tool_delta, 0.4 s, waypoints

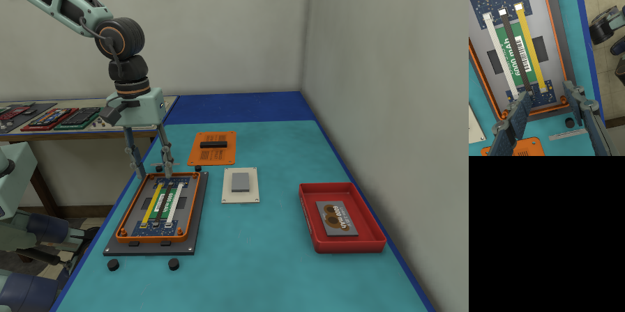R -203 336 515, 1 100 0, -100 1 2, 53. Base. Camera 400, -2 52 86, 100 4 0

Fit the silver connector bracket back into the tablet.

R374515509500499500505 B500500500
